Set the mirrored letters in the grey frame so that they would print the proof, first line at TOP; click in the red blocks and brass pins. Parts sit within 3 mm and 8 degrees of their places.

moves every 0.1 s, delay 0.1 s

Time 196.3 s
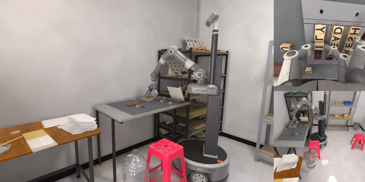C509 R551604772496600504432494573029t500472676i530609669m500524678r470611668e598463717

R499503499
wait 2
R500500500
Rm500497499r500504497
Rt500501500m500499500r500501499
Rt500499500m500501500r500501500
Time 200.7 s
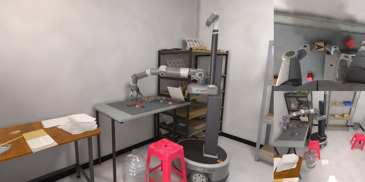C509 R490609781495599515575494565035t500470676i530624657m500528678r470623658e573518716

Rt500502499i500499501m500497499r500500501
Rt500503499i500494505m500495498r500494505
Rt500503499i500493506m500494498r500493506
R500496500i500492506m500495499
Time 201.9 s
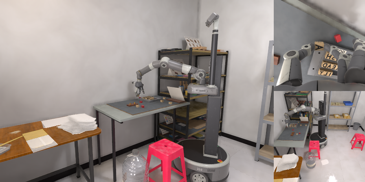C509 R504596780490599513549494587028t500473676i530610668m500525678r470610669e577492707

R553495497500464499500
R555498497500463498500
R556500497499462499500
R555501498499462499500
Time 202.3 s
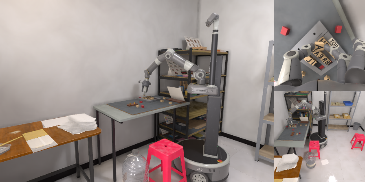C509 R527593778485599507498493600028t500473676i530610668m500525678r470610669e591470711

R551502499500465499500
R546505498500468499500
R536508498499475499500
R524511499499484499500
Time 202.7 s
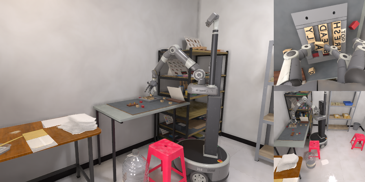C509 R549594777484599498446492584028t500473676i530610668m500525678r470610669e606458722

R512510500499492499500
R504506500499497499500
R501503500
R500501500
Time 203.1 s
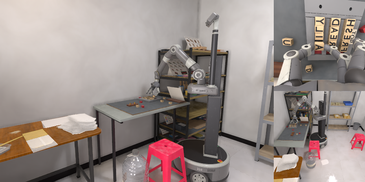C509 R556598776485599495433494574028t500473676i530610668m500525678r470610669e609458727

hold
hold
R499504500
R499509500
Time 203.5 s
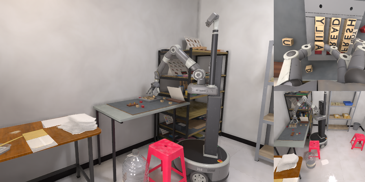C509 R556599776485599495433494574028t500473676i530610668m500525678r470610669e608458727

R499512500
R500513499
R500510498
R498506498
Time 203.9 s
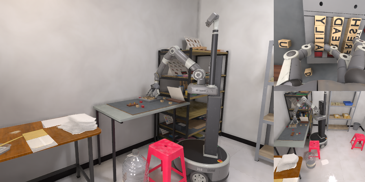C509 R556604776485599494433494574028t500473676i530610668m500525678r470610669e606461729

R499503499
hold
hold
Rt500502500m500496499r500505497
Rt500501500m500499500r500502499
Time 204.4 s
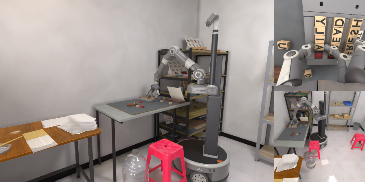C509 R555605776485599494433494574028t500473675i530610668m500525678r470610669e606462729

Rt500499500m500501500r500499500
Rt500497500m500502500
Rr500498502
Rr500501500
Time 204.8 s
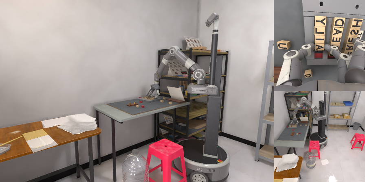C509 R555605776485599494433494574030t500473675i530610668m500527678r470610669e606462729

R500500500
R500497500m500501500
R501492500501501500500t500498501
R507483504502508499500t500499500i500506496r500505496
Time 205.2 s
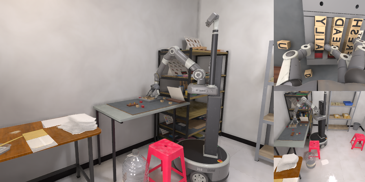C509 R555604776485599495433494574033t500471675i530610668m500527678r470611668e606461728

R516477508502517497500t500499500i500510493r500509493e503486478
R525482512503527495500i500511492r500509493
R531490515503534493500i500509493r500509493
R534496517502537492500i500506495r500506495
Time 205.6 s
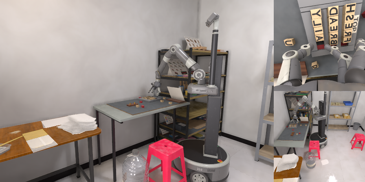C509 R564596780490599502460494591034t500470676i530620661m500528678r470619662e606456719

R534498518502537492500r500504496
R534500518501536492500
R533502518500536491500i500501499
R531503518499533492500
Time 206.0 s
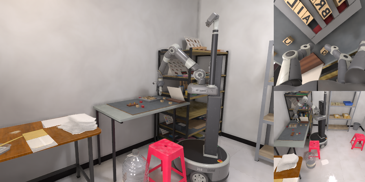C509 R578595787502600506508494600034t500470676i530624658m500528678r470623658e602459715

R527505516498529493500
R521508512498522495500
R514510508498514497500
R507508504499507498500
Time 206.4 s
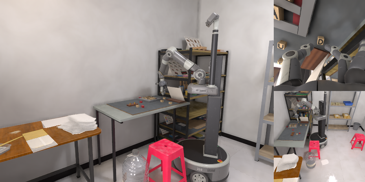C509 R590598793513599499550494587034t500470676i530624657m500528678r470624657e595467718

R503505501
R500502500
hold
hold
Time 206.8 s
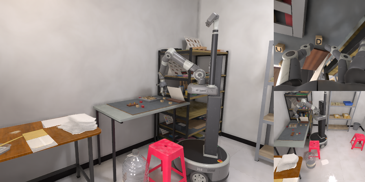C509 R592600794515599497555494583034t500470676i530624657m500528678r470624657e594470720

hold
R500506500
R500513500
R500516500
R499516499
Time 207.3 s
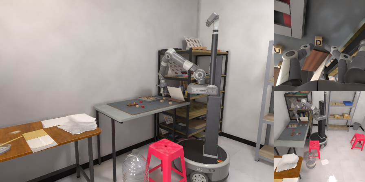C509 R592603794515599497555494583034t500470676i530624657m500528678r470624657e593471721

R500512500
R500508500
hold
hold
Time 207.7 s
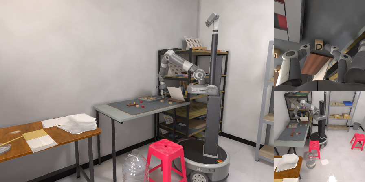C509 R592609794515599497555494583034t500470676i530624657m500528678r470624657e591475723

hold
Rt500504500m500495500
hold
Rt500504500m500495500
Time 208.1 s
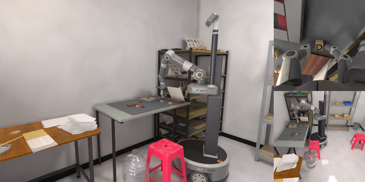C509 R592609794515599497555494583031t500471676i530624657m500526678r470624657e591475723

Rt500504500m500495500
Rt500504500
Rt500504500
Rt500501499i500499501m500496498r500499501
Rt500501499i500494505m500494498r500494505
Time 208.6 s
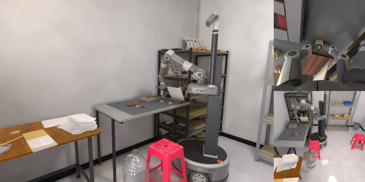C509 R592609794515599497555494583023t500476676i530624657m500522679r470624657e591474723

R500498500t500503499i500493506m500493498r500493506
R500494500i500492506r500492506
R499484501500495500500i500492506m500495499r500492506
R497471503500488500500i500493505r500493505
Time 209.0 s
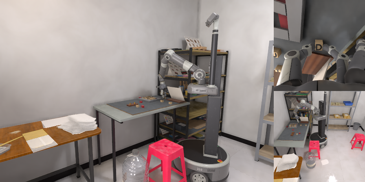C509 R591605794515599498552494585022t500475676i530615664m500520678r470615664e592472722

R495469505500477500500i500494504r500494504
R493479507500466500500e513483496
R491493508500460500500e511489502
R490503509500458500500
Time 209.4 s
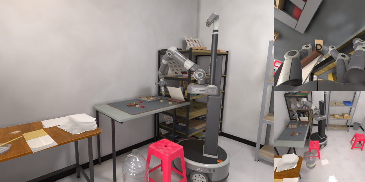C509 R589596797514599504515494599022t500475676i530610668m500520678r470610668e597466720

R492513509500461500500
R493522507500467500500
R494523505500476500500
R497516502501489500500
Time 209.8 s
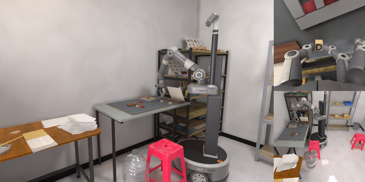C509 R585604801510599511457494590022t500475676i530610668m500520678r470610668e601466727

R500510500501497501500
R500508500
R500507501
R500505500
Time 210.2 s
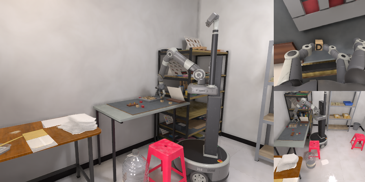C509 R585608801509599512455493589022t500475676i530610668m500520678r470610668e600467729

R500502499
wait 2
Rt500503500m500496499
Rt500501500m500499500
Rt500499500m500501500
Rt500498500m500502500
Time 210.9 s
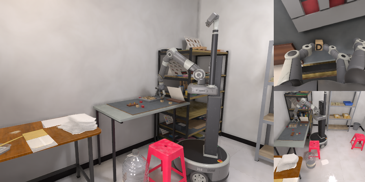C509 R585609801509599512455493589024t500475676i530610668m500522679r470610668e600468729

Rt500496500m500503500
Rt500495500m500504500
Rt500497500i500504497m500505500r500504497
Rt500499500i500509494r500509494
Ri500510493r500510493
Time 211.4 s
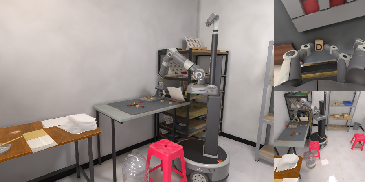C509 R585609801509599512455493589032t500470676i530612667m500526679r470612667e600468729

Ri500509493r500509493
Ri500507495r500507495
R500496500m500500499
R500491500500502500500i500503498r500503498
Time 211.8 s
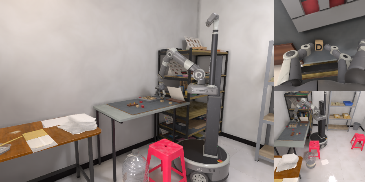C509 R585609801509599512455493589034t500470676i530623658m500527679r470623658e600468729

R500481500499510501500
R500473500499521502500
R501477501499531502500
R500487501499538503500
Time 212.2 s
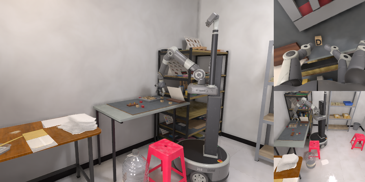C509 R585599801509599509477493597033t500470676i530624658m500527678r470624658e601464726

R500495501500542504500i500501499r500501499
R500497500501542504500
R500499500501541503500
R500501501501541503500i500502498
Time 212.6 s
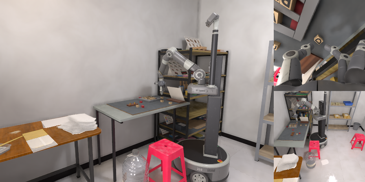C509 R585597801508600504540493592033t500470676i530623658m500527678r470623658e598467723

R500504501502538503500r500502498e486512492
R501504500502534502500e487512491
R500505499502526502500e490510493
R500505500502518501500
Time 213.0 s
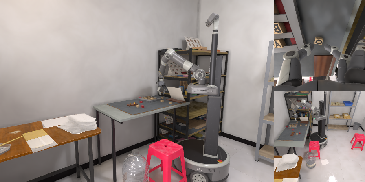C509 R585598801506600502583494556033t500470676i530623659m500527678r470623659e592472720

R500504500501510500500
R500503500500504500500
R501502500
R501501500500500500500
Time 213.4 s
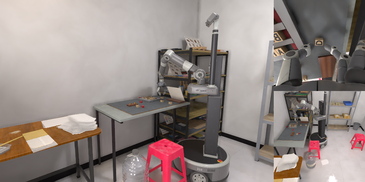C509 R585600801505600503590494544033t500470676i530623659m500527678r470623659e589474718

hold
hold
R500506500t500497500m500504500
R500512500
R500516500t500497500
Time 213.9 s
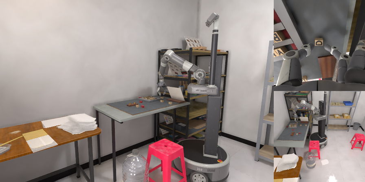C509 R585601801505600503590494544034t500470676i530623659m500528678r470623659e589475719

R500515500m500501500
R500512500500499500500
R500508500
R500504500
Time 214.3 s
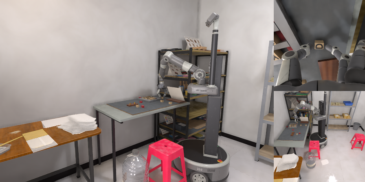C509 R585608801506600503589494544040t500467676i530623659m500531678r470623659e588479721

hold
hold
Rt500505500i500502498m500496500r500502498
hold
Rt500506500m500496500
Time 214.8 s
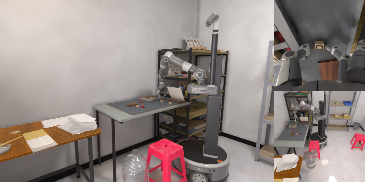C509 R585609801505600503589494545039t500468676i530623659m500530678r470623659e587479721

Rt500505500m500496500
Rm500496500
Rt500502499i500502498m500498499
R500499500t500503499i500499500m500496499r500499500
R500496500i500497502r500497502
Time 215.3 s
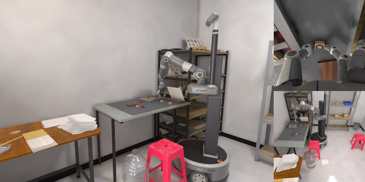C509 R585609801505600503589494545029t500474676i530622660m500526678r470622660e588479721

R499490499500499500500t500504499i500497502m500495499r500497503
R496478496500491500500i500499500r500499500
R492468493500482500500i500502499r500501499
R487471488500471500500m500495499r500499501
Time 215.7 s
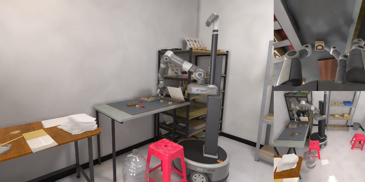C509 R584604800505600503586494550028t500474676i530613667m500526678r470616664e589475719

R483481485500462500500r500495504
R480490484500458500500i500501499r500496503
R481494483500457499500r500500499
R481496483500458499500i500499501r500501499
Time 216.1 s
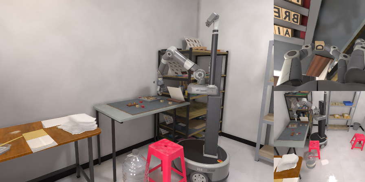C509 R577594794502600506548494587028t500474676i530616665m500526678r470613667e596464715

R481497484499458500500i500497502r500499501
R481499484499458500500i500498501r500495503
R481501484499459500500i500499500r500497502
R483503485500462501500i500498501
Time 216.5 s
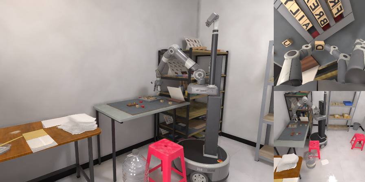C509 R568593787499600506484494599028t500474676i530613666m500526678r470612667e602459716

R485505487500466501500i500496503r500499500
R489508491500474500500
R492511494500483500500
R495510496499492500500
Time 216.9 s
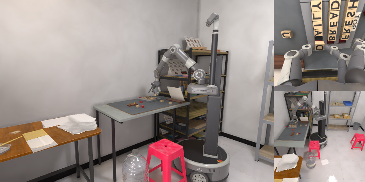C509 R562595781496600505437494578028t500474676i530610668m500526678r470609669e605458719

R499505499
hold
hold
R500500500
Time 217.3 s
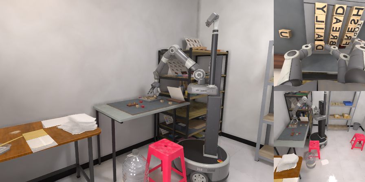C509 R560598780496600504432494573028t500474676i530609669m500526678r470609669e604459721

hold
R500501500501499500500t500502499i500501499m500496499
R501505499t500501500i500500499m500499500
R501509499500500500500i500500501
R500512499t500501500m500499500
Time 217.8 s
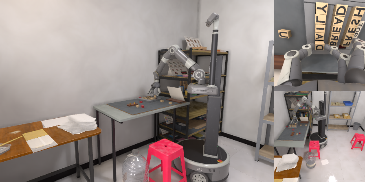C509 R561600780496600505431494572029t500474676i530609669m500526678r470609668e604459721

R499512499t500501500
R499509499e494506500
R498506499
R499503499
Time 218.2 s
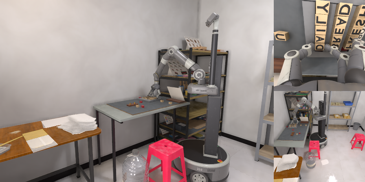C509 R560605780496600505432494573030t500473676i530609669m500526678r470609668e601462722

R500501499
Rt500502499
Rm500498499
Rt500498499m500501499
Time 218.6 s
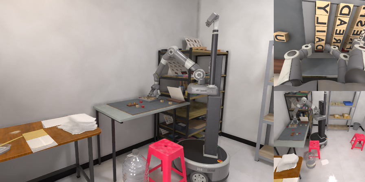C509 R560605780496600505431494573029t500474676i530609669m500527678r470609668e601463722

Rt500497500m500502499
Rt500497500
Rt500497500
R500499500m500500501
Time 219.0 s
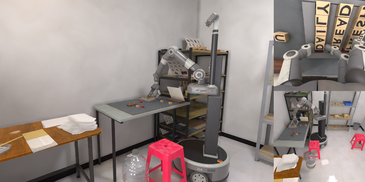C509 R560605779496600505431494573033t500472676i530609669m500528678r470609668e601463722

R500496500
R498491499i500504497r500504498
R490484492500499500500i500509493r500510494
R479479484500497500500i500510492r500511492
